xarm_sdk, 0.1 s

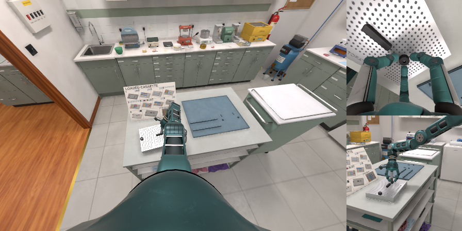R 577 56 58, 4 -6 -100, 58 -81 7, 31, tips 0 -23 152, 21 12 153, -21 12 153. Base. Camera 106 2 840, 63 2 -78, 3 -100 0
arm.set_servo_cartesian([576.7, 56.2, 57.8, 176.1, 0.1, 35.7])
arm.set_gripper_position(178)
arm.move_thumb(0.0, -23.4, 152.3)
arm.move_index(20.8, 12.0, 152.7)
arm.move_middle(-20.7, 11.9, 152.8)
base.move(0.0, 0.0, 0.0)

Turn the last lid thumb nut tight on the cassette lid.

arm.set_servo_cartesian([575.9, 56.2, 57.7, 176.1, 0.1, 34.7])
arm.set_gripper_position(116)
arm.move_thumb(0.0, -18.4, 152.3)
arm.move_index(15.8, 9.0, 152.6)
arm.move_middle(-15.7, 8.9, 152.8)
